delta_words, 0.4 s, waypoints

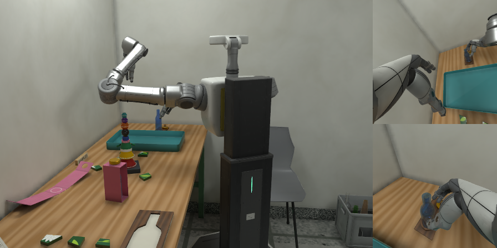R -183 584 2449, -52 85 4, 8 0 100, 58, tips 12 13 134, 25 88 136, 7 87 135, -11 43 71. L -333 276 2104, 0 100 0, 34 0 -94, 104, tips 9 10 133, 26 -112 135, 6 -113 135, -11 -44 72. Base. Camera 1494, 0 26 97, 100 1 0

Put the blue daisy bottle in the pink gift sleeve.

R left 18 down 28 away 2 tipaway 0 close 14t501506500i500492500m500492500r500500500 L right 0 tipaway 0t500500500i499500500r500500501 B499500500
